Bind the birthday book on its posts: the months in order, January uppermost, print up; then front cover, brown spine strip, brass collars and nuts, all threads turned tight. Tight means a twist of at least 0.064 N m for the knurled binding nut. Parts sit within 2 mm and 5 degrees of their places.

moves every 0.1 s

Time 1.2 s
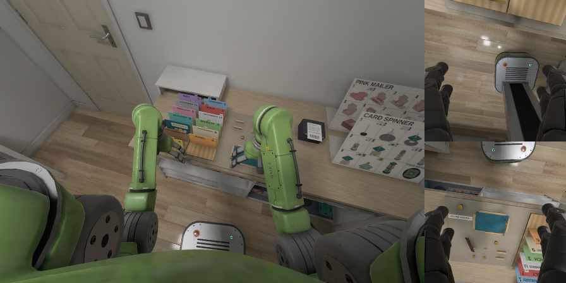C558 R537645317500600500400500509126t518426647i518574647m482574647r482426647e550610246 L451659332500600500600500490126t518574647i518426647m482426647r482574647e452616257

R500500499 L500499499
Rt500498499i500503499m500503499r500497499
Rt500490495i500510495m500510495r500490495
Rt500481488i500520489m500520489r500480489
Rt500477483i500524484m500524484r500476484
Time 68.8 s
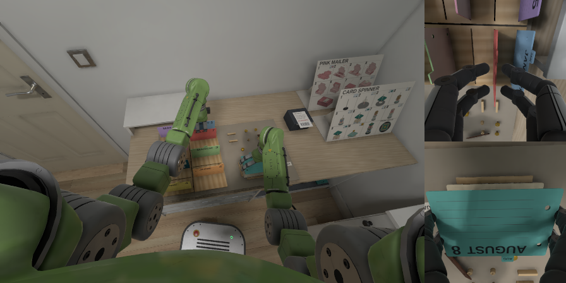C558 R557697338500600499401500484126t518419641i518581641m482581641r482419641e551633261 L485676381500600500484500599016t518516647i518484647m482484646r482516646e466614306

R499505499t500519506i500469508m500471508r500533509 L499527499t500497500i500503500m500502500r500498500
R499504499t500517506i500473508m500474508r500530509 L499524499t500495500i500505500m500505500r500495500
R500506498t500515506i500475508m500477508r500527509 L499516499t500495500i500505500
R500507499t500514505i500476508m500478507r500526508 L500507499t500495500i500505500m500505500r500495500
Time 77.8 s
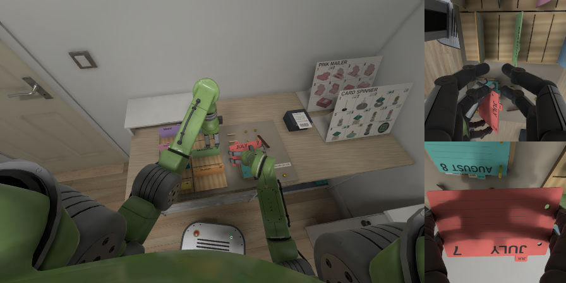C558 R541678344498581559402510483126t518420642i518581641m482581641r482419641e552637230 L498653344505600491485509599016t518516647i518484647m482484646r482516646e465605283

R516512495481501500500 L497546465508499505500
R516513495481501500500 L497547466506499504500
R516512495481501500500 L492544467505499503500
R516512495481502499500 L488533475503500501500
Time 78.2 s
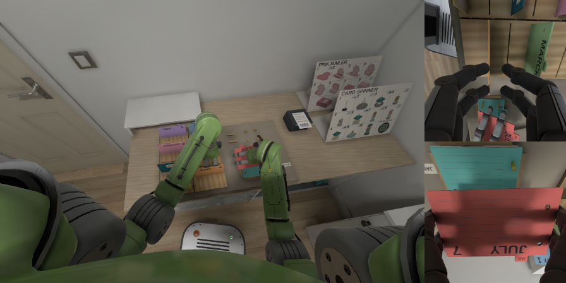C558 R548683342498593536402505482126t518420642i518581641m482581641r482419641e550636242 L496672331500600500484500599016t518516647i518484647m482484646r482516646e459619266

R516513495480502499500 L488521484
R515514495481501499500t500524507m500466509r500534509 L492509493
R515516496481501500500
R514521496484501500500 L500500499
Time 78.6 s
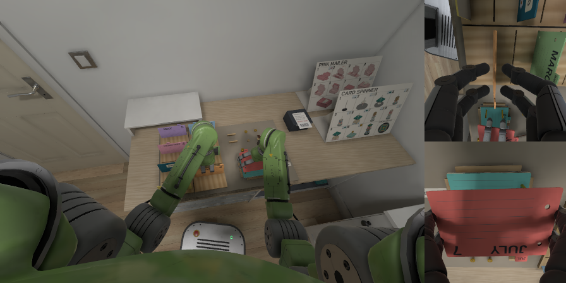C558 R554690340499600510401501483126t518420642i518582641m482581641r482419641e551634255 L493676328500600500484500599016t518516647i518484647m482484646r482516646e457622260

R511525496487501499500
R506522496492501499500
R502514498
R500506498
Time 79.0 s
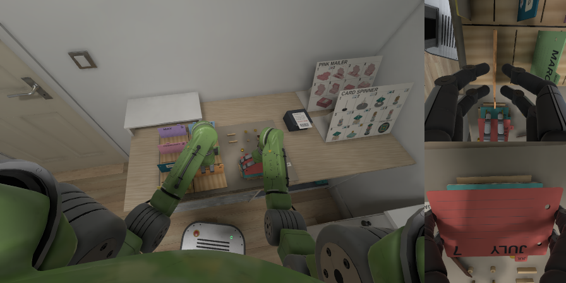C558 R557698338500600500401500484126t518420642i518582641m482581641r482419641e551634261 L493676328500600500484500599016t518516647i518484647m482484646r482516646e456622260

R500501499
hold
hold
hold
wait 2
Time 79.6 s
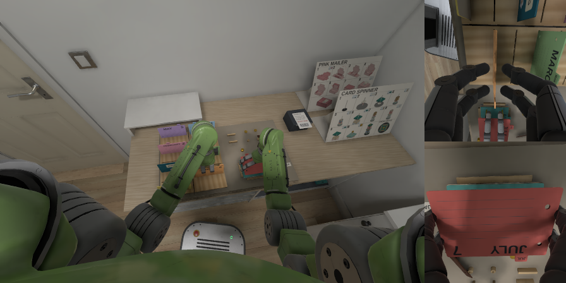C558 R557698338500600500401500484126t518420642i518582641m482581641r482419641e552634261 L493676328500600500484500599016t518516647i518484647m482484646r482516646e457622260

hold
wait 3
R499504500498500500500 L500505499
R499508500497500500500t500522507i500467509m500470509r500531509 L500512499
R500510500497500500500t500519506i500473508m500476508r500525508 L500522499
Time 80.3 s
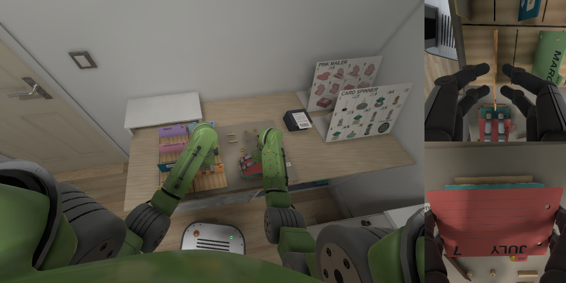C558 R557700339500600498401500484126t518420642i518582641m482582641r482419641e552634263 L493678328500600500484500599016t518516647i518484647m482484646r482516646e456623260

R500508499t500516506i500477508m500480507r500521507 L500527500t500497500i500503500m500502500r500498500
R500508499t500514506i500480508m500483507r500518507 L500524499t500495500i500505500m500504500r500496500
R499508498t500513505i500481507m500484506r500516506 L499517499t500495500i500505500
R500509499t500513505i500482507m500484506r500515506 L499508499501499500500t500495500i500505500m500504500r500496500
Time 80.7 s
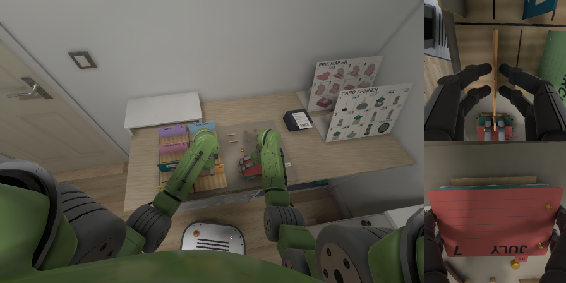C558 R557704338500600497401500484126t518419642i518583641m482583640r482419641e552634264 L493687328500600500484500599008t518512647i518488647m482487646r482513646e456626260

R500508499t500509504i500487506m500488505r500511505 Lt500495500i500505500m500504500r500496500
R500505499t500503501i500496502m500496502r500504502 Lt500495500i500505500m500504500r500496500
Rt500499500i500501500m500501500r500500499 Lt500495500i500505500m500504500r500496500
Rt500499499i500501499m500501499r500499499 Lt500500499i500501499m500504500r500496500
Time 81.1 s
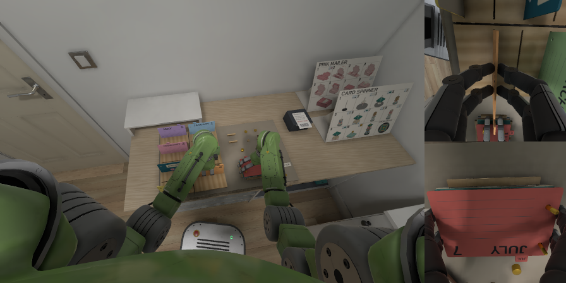C558 R557706338500600497401499484126t518418641i518585640m482584640r482417640e552635264 L493688328500600500483500599000t518507647i518492648m482491647r482509646e456626260

Rt500499499i500501499m500501499r500499499 Lt500501499m500499500r500496500
Rt500498499i500501499m500502499r500498499 L500500499t500493497i500509496m500506497r500494497
Rt500493495i500505496m500506496r500494496 Lt500484493i500522489m500519490r500483490
Rt500493495i500505496m500506496r500493496 Lt500477488i500533481m500530482r500472482
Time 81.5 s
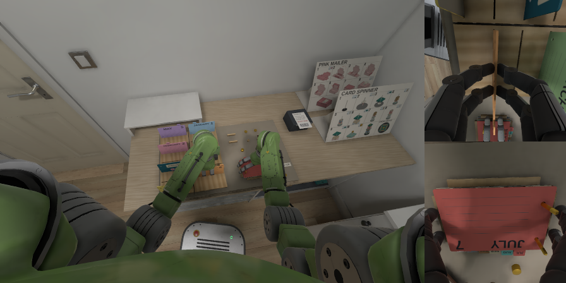C558 R557706338500600497401500484126t518414639i518587638m482587638r482414638e552635264 L493688328500600500483500599000t518506646i518493647m482492646r482506646e456626260

Ri500504497m500503497r500495497 Lt500476487i500534478m500532480r500470481
Rm500501500r500498499 Lt500477486r500471481
Lm500530481
hold
L500498499
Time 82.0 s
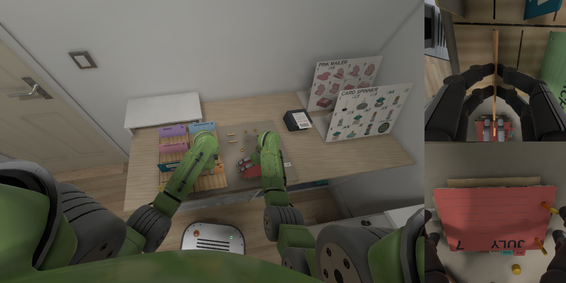C558 R557706338500600497401500484126t518409635i518590635m482591636r482410636e552635264 L493688328500600500483500599000t518505646i518494646m482493646r482506645e456626260

R500493499 L500490499
R499485499 L500479499
R499472499501500500500 L500463500
R498464498503499500500 L499450500
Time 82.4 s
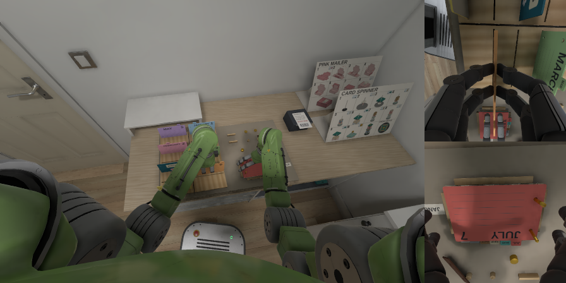C558 R556698338500600498401500484126t518409635i518590635m482591636r482410636e552634263 L493678328500600501483499599000t518505646i518493646m482493646r482506645e456624260

R497464496508499500500 L499443501
R495470493513499500500 L501443504498501500500
R494476492515500500500 L508454514493501497500
R494481492516500501500 L515467525487502495500
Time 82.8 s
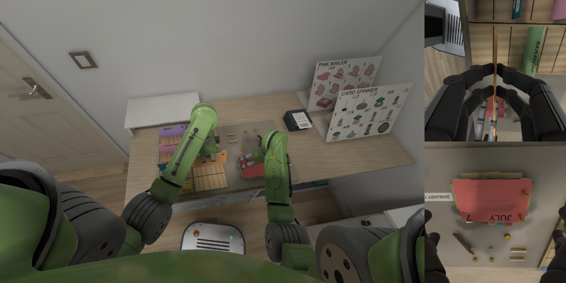C558 R555687337500599516401503483126t518409635i518590635m482591636r482410636e551634253 L496658332503600495484506599000t518505646i518493646m482493646r482506645e459613266

R494484493516499501500 L520482533483502493500
R493485494516499500500 L524493535482503492500t500477486i500534478r500472482
R492484494516499500500 L530501532482503492500
R491484494516499501500 L537502529483502492500
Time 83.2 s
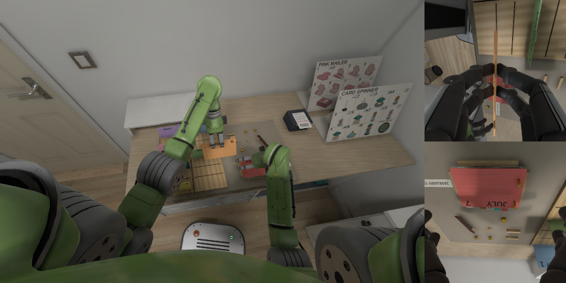C558 R552680335499593538402506483126t518409635i518590635m482591636r482410636e550635237 L507655345512594469490532594000t518505646i518493646m482494645r482506645e468601289

R489483495516499501500 L544502523485502493500
R487483495516500501500e502495468 L549503517487502493500e529489549
R485483497516500500500e504493470 L542503510491501495500e524496535
R484483498517499500500 L529502506495500496500
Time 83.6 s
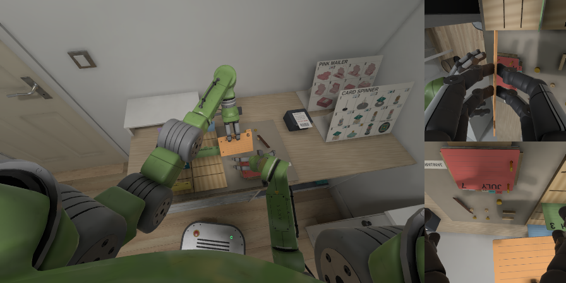C558 R546672334499582557402510484126t518409635i518590635m482591636r482410636e551633223 L524654351518586453496549587000t518505646i518493646m482494645r482506645e479594310

R481482500517499500500 L515502502498500498500
R479482501517499501500
R476482503517499501500
R475482504516499500500
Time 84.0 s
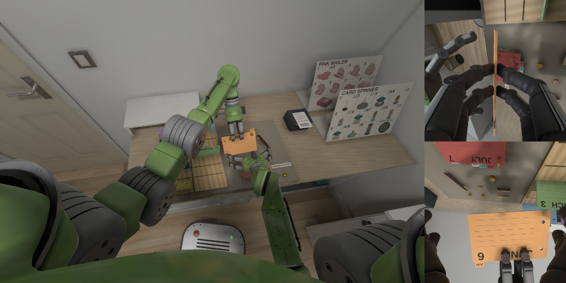C558 R538664336498567575402512486126t518409635i518590635m482591636r482410636e556632215 L527655352519585452497550587000t518505646i518493646m482494645r482506645e481593313

R475482505516499500500
R477483505515499500500
R482487504512499501500
R488491502508499501500 Lt500476486i500534477m500529482r500472483
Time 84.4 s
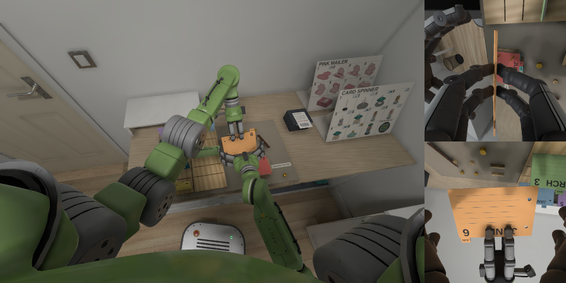C558 R530658338497552585402515487126t518409635i518590635m482591636r482410636e562632214 L526655352519586452496550587000t518505646i518493646m482494645r482506645e481593313

R494496500
hold
hold
hold
R500502504
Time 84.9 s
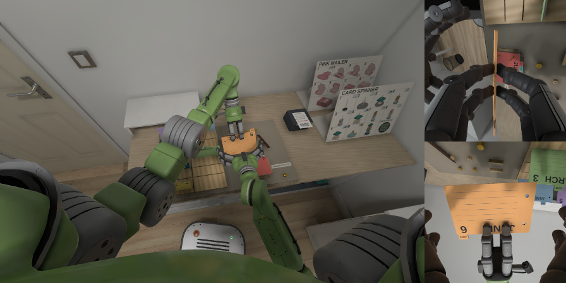C558 R529657338496550586402515487126t518409635i518590635m482591636r482410636e563632214 L527655352519586452496550587000t518505646i518493646m482493646r482506645e481593313

R500506511500500499500
R501511520
R502514525499500499500 L499499499
R502512523
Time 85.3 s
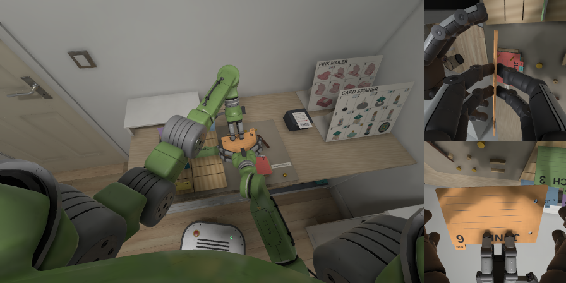C558 R530662346496551586402515487126t518409635i518590635m482591636r482410636e559635220 L527655352519586452496550587000t518505646i518493646m482493646r482506645e481593313

R501508515499500499500
R501504506
R500501501 Lt500476485r500473484
hold
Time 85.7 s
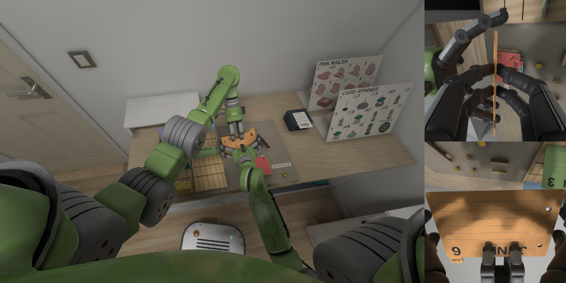C558 R530664350497551586402516487126t518409635i518590635m482591636r482410636e557636223 L527655352519586452496550587000t518505646i518493646m482494646r482506645e481593312

Rt500502502i500499502m500495503r500501502
Rt500507506i500493506m500490507r500507506
Rt500511508i500488508m500488508r500512508
Rt500502501i500495503m500496502r500505503
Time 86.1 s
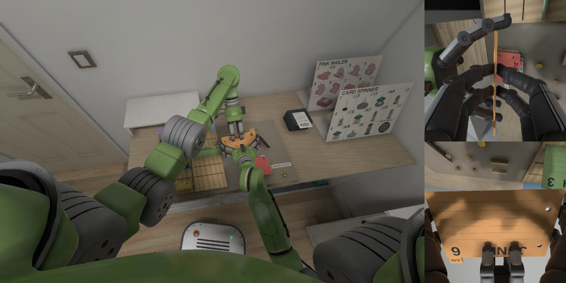C558 R530664350497552586402516487126t518416641i518585640m482585641r482414640e557636223 L527655352519586452496550587000t518505646i518494646m482494645r482506645e481593313

Rt500506502i500486505m500485505r500514505
Rt500516505i500473509m500470509r500529509
Rt500523507i500464509m500462509r500539510
Rr500538510
Ri500466509m500464509
